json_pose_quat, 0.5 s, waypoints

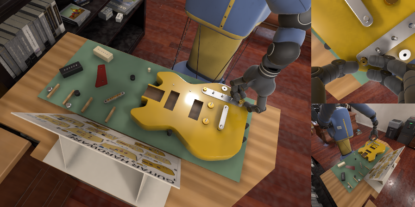R 585 319 62, 0 0 -100, -49 -87 0, 14, tips 0 -19 158, 15 18 160, -15 17 160. Base. Camera 1154 244 716, -47 -24 -85, -56 82 8
{"arm": {"position": [0.585, 0.319, 0.062], "rotation": [0.001, 0.967, -0.254, 0.000], "gripper": 0.014, "thumb": [0.000, -0.019, 0.158], "index": [0.015, 0.018, 0.160], "middle": [-0.015, 0.017, 0.160]}, "base": [0.000, 0.000, 0.000]}

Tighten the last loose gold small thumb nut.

{"arm": {"position": [0.584, 0.318, 0.061], "rotation": [-0.002, 0.966, -0.260, 0.004], "gripper": 0.003, "thumb": [0.000, -0.013, 0.158], "index": [0.015, 0.014, 0.160], "middle": [-0.015, 0.011, 0.160]}}
